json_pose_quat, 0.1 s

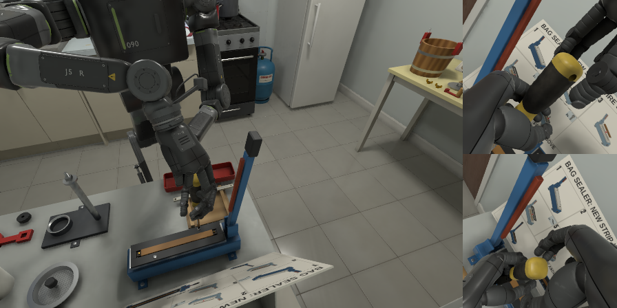R 538 -75 270, -13 -10 -99, 96 22 -15, 58, tips 15 10 124, 24 83 125, 7 83 125, -10 40 65, -22 39 58. L 558 -103 190, 65 -74 -17, -76 -66 0, 8, tips 15 -35 125, 23 -59 126, 6 -58 125, -10 -40 66, -21 -39 59. Base. Camera 877 -176 659, -63 38 -68, 52 85 -1
{"right": {"position": [0.538, -0.075, 0.270], "rotation": [0.021, -0.618, -0.782, 0.078], "gripper": 0.058, "thumb": [0.015, 0.010, 0.124], "index": [0.024, 0.083, 0.125], "middle": [0.007, 0.083, 0.125], "ring": [-0.010, 0.040, 0.065], "little": [-0.022, 0.039, 0.058]}, "left": {"position": [0.558, -0.103, 0.190], "rotation": [0.267, 0.697, -0.318, 0.584], "gripper": 0.008, "thumb": [0.015, -0.035, 0.125], "index": [0.023, -0.059, 0.126], "middle": [0.006, -0.058, 0.125], "ring": [-0.010, -0.040, 0.066], "little": [-0.021, -0.039, 0.059]}, "base": [0.000, 0.000, 0.000]}

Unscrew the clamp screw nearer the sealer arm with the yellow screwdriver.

{"right": {"rotation": [0.034, -0.800, -0.597, 0.055], "thumb": [0.015, 0.011, 0.124], "little": [-0.021, 0.039, 0.059]}, "left": {"thumb": [0.015, -0.035, 0.124], "index": [0.023, -0.058, 0.126], "little": [-0.021, -0.039, 0.060]}}
